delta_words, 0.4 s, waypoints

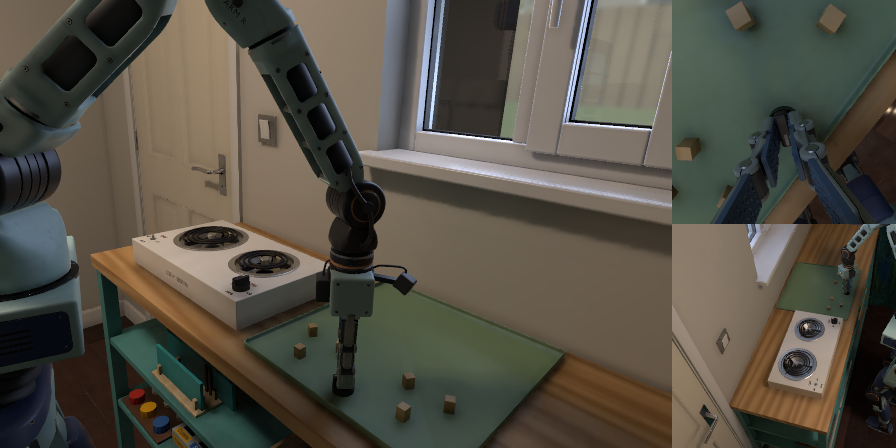R 33 432 607, 0 100 0, 4 0 -100, 12. Base. Camera 470, 1 30 96, 100 -4 0

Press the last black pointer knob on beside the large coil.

R left 1 up 39 close 12
